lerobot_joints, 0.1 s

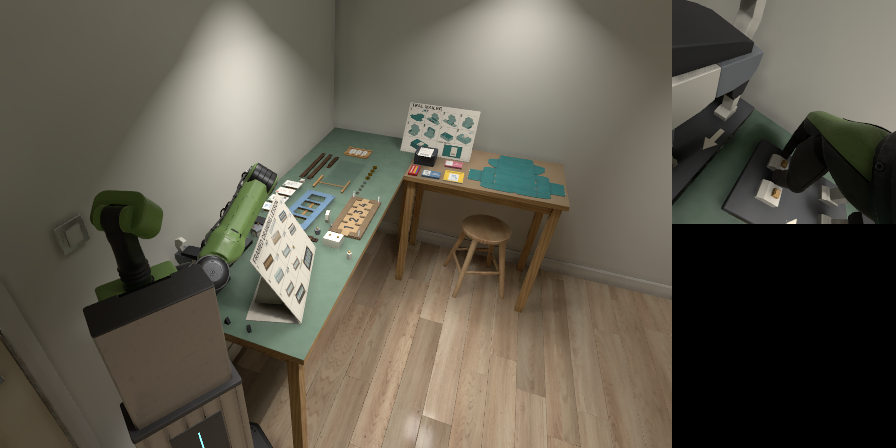R joints -45 129 103 9 105, 504 -344 36, -3 -3 -100, 85 52 -4, 8, tips 16 31 124, 15 62 125, 7 45 63, -11 43 55. Torso joints 575. Base. Camera -801 66 1072, 65 -50 -57, -60 -80 2
{"j1.pos": -44.8, "j2.pos": 129.3, "j3.pos": 103.1, "j4.pos": 8.7, "j5.pos": 104.7, "grip.pos": 8, "thumb_x.pos": 15.7, "thumb_y.pos": 30.7, "thumb_z.pos": 123.9, "index_x.pos": 15.2, "index_y.pos": 62.5, "index_z.pos": 125.5, "middle_x.pos": 6.9, "middle_y.pos": 45.0, "middle_z.pos": 63.0, "ring_x.pos": -10.7, "ring_y.pos": 43.5, "ring_z.pos": 55.3, "t1.pos": 575.3, "forward.pos": 0.0, "left.pos": 0.0, "turn_left.pos": 0.0}

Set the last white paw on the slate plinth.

{"j1.pos": -44.9, "j2.pos": 129.3, "j3.pos": 103.1, "j4.pos": 8.7, "j5.pos": 104.6, "grip.pos": 12, "thumb_x.pos": 16.7, "thumb_y.pos": 27.7, "thumb_z.pos": 123.9, "index_x.pos": 15.2, "index_y.pos": 65.5, "index_z.pos": 125.5, "middle_x.pos": 6.9, "middle_y.pos": 45.1, "middle_z.pos": 63.0, "ring_x.pos": -10.8, "ring_y.pos": 43.5, "ring_z.pos": 55.2, "t1.pos": 575.2, "forward.pos": -0.1, "left.pos": 0.0, "turn_left.pos": 0.0}
